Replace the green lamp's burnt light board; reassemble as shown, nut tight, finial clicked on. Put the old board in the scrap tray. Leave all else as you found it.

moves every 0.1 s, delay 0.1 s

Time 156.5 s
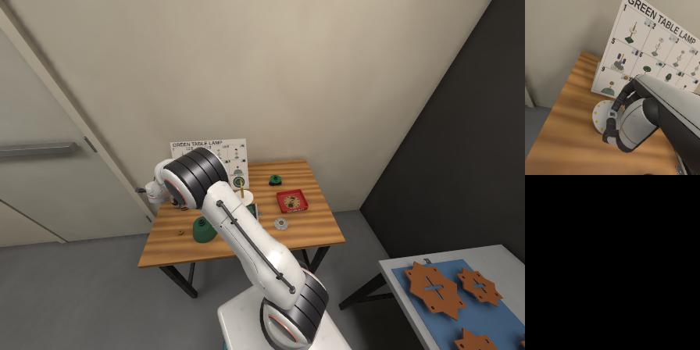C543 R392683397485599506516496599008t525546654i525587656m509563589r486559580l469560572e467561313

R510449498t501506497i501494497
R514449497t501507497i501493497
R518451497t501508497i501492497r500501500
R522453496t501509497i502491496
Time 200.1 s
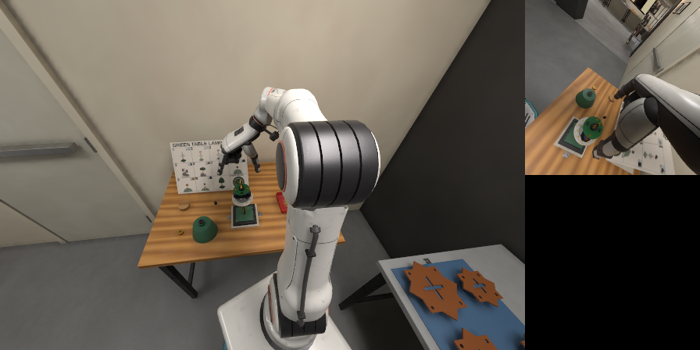C543 R475616381500600500401500487087t522494677i522643678m509562606r486556593l469556585e518534291

R462492485t500513500i500489500
R456500482t500513500i500489500
R455508481t500515500i500489500
R457518481t500512498i500489500
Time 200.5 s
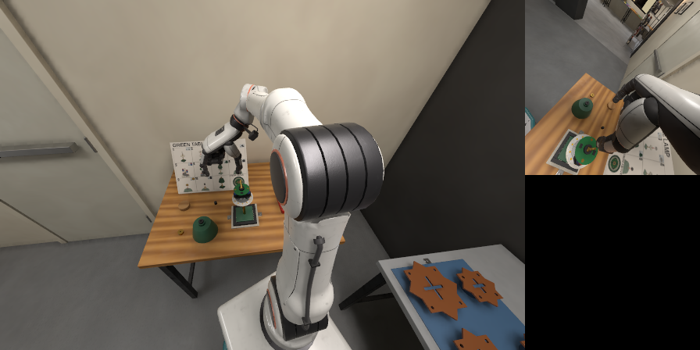C543 R459614375501600500401501487063t522511677i522628678m509562606r486556593l469556585e516533287

R460525483t500510495i500490499
R464531485500500502500t500508490i500489498
R469535486t501509484i500488490
R474540488t500504490i501487482
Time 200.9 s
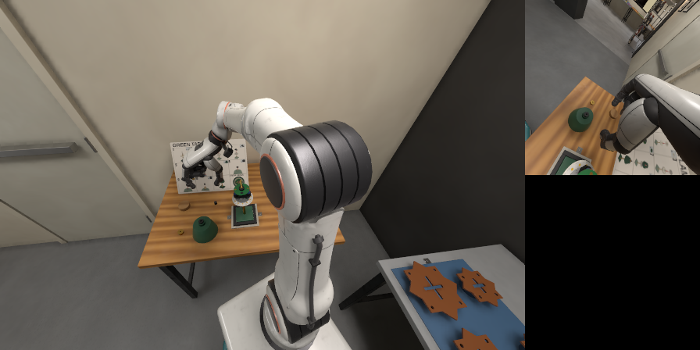C543 R442626368501600499401501487042t522525669i522614677m509562606r486556593l469556585e514533288

R478543490t501504490i502489481
R482547492t501507494i501493491
R486548494t501507494i500496497
R490549495i500497499
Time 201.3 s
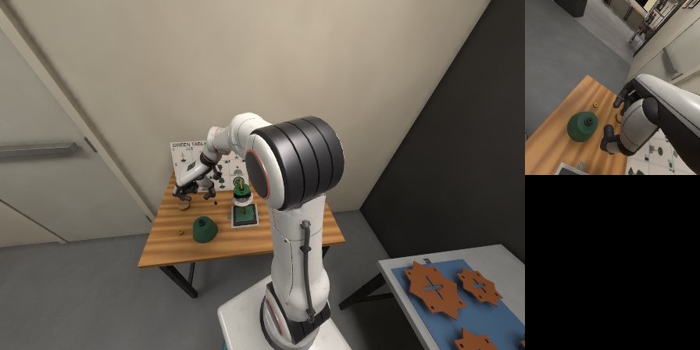C543 R432645364501600499401501486027t523533656i523600658m509562606r486556594l469556585e509535293

R494550497t502501499
R498546498t501500500
R500538499501501501500
R501525499t499500500
